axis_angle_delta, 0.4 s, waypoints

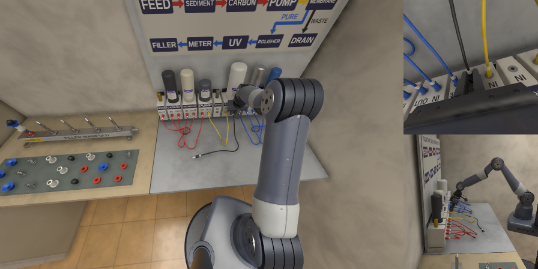R 628 237 83, 30 16 -94, -47 89 0, 13. Base. Head 23 54. Camera 7 182 678, 54 23 -81, 39 -92 0

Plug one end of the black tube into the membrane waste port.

position: 1.6 0.9 0.0; rotation: 0.46 -0.88 -0.12 0.7; gripper: 0.0
base: 0.0 0.0 0.0
head: -0.2 -0.1
